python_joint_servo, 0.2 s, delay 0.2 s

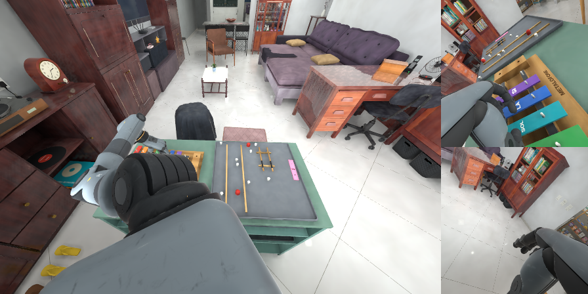R joints -31 69 75 126 94 -99 12, 336 -502 470, 0 0 -100, 100 0 0, 96, tips 17 -13 122, 29 106 123, 6 107 125, -18 107 121. L joints -43 39 58 75 91 -87 -90, 46 691 56, -4 1 -100, -92 38 4, 14, tips 17 -25 107, 26 -68 109, 6 -43 74, -13 -40 66. Torso joints 706. Base. Head 62 46. Camera 88 72 682, 33 61 -72, 88 -47 0
right.servo_j([-0.539, 1.202, 1.306, 2.204, 1.646, -1.722, 0.202])
right.gripper.move(0.096)
right.move_thumb(0.017, -0.013, 0.122)
right.move_index(0.029, 0.106, 0.123)
right.move_middle(0.006, 0.107, 0.125)
right.move_ring(-0.018, 0.107, 0.121)
left.servo_j([-0.745, 0.679, 1.009, 1.301, 1.595, -1.524, -1.563])
left.gripper.move(0.014)
left.move_thumb(0.017, -0.025, 0.107)
left.move_index(0.026, -0.068, 0.109)
left.move_middle(0.006, -0.043, 0.074)
left.move_ring(-0.013, -0.040, 0.066)
torso.move(0.706)
base.move(0.000, 0.000, 0.000)
head.move(1.082, 0.802)

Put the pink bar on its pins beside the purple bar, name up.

right.servo_j([-0.539, 1.203, 1.305, 2.203, 1.646, -1.721, 0.202])
left.servo_j([-0.789, 0.621, 1.031, 1.577, 1.574, -1.476, -1.275])
left.move_thumb(0.018, -0.025, 0.107)
left.move_index(0.025, -0.068, 0.109)
left.move_middle(0.006, -0.044, 0.074)
left.move_ring(-0.013, -0.041, 0.066)
